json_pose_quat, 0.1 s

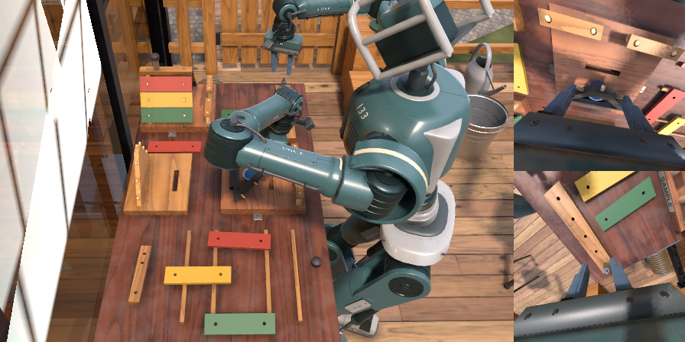R 420 -360 148, 0 0 -100, 100 0 0, 38. L 352 -5 101, 20 8 -98, -35 94 0, 82. Base. Camera 70 951 1098, 21 -66 -72, -95 -33 2
{"right": {"position": [0.420, -0.360, 0.148], "rotation": [0.001, 0.707, 0.708, -0.002], "gripper": 0.038}, "left": {"position": [0.352, -0.005, 0.101], "rotation": [0.108, -0.177, 0.978, 0.021], "gripper": 0.082}, "base": [0.000, 0.000, 0.000]}

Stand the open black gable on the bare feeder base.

{"left": {"position": [0.363, -0.001, 0.115], "rotation": [0.035, -0.178, 0.983, 0.009], "gripper": 0.073}}
